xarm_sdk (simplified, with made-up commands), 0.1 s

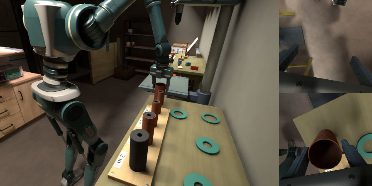R 307 -451 100, 14 1 -99, 14 -99 1, 66. L 334 54 241, 0 0 -100, 0 100 0, 110. Base. Camera -367 -781 408, 74 52 -43, 59 -80 6
right.set_servo_cartesian([307.2, -451.3, 99.7, 179.6, -8.0, 8.1])
right.set_gripper_position(509)
left.set_servo_cartesian([334.2, 54.3, 241.5, -180.0, 0.0, -179.9])
left.set_gripper_position(850)
base.move(0.0, 0.0, 0.0)

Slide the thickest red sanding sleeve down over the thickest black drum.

right.set_servo_cartesian([307.1, -451.7, 98.0, 179.6, -8.1, 8.1])
left.set_servo_cartesian([334.2, 54.3, 241.4, -180.0, 0.0, -179.9])
base.move(0.0, -0.1, 0.0)
